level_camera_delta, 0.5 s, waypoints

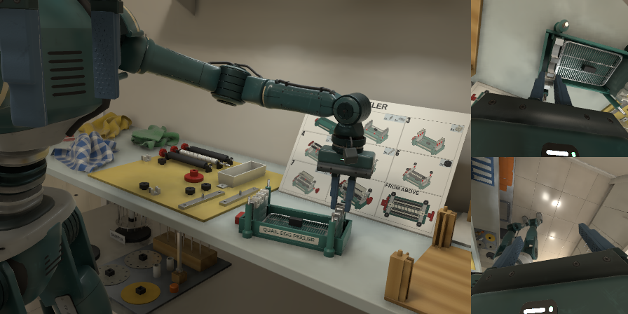R -123 61 358, 0 100 0, -16 0 -99, 110. L 243 373 928, 0 100 0, -92 0 39, 19. Base. Camera 1304, 1 28 96, 100 -4 0

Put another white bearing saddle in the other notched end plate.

R500500500 L500503500500500500511 B500500500
